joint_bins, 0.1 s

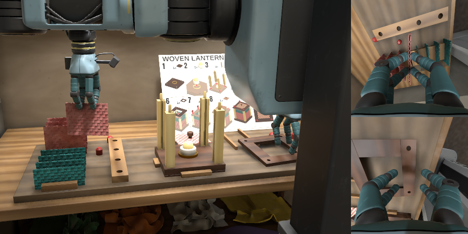R joints 102 34 -128 123 -101 58 79, 350 -113 69, 2 0 -100, -98 -19 -2, 46, tips 19 -31 131, 19 31 131, -19 31 131, -19 -31 131. L joints 93 82 -97 101 89 -86 8, 434 432 180, 0 1 -100, -98 20 0, 0, tips 18 7 130, 19 -7 131, -19 -7 131, -19 8 131. Torso joints 735. Base. Camera -502 333 414, 95 -14 -28, -15 -99 0

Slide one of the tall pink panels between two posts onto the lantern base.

128 128 128 128 128 128 128 104 128 128 128 128 128 128 128 128 128 128 128 128 131 123 133 137 132 121 125 1 128 128 128 128 128 128 128 128 128 128 128 128 128 128 128 128
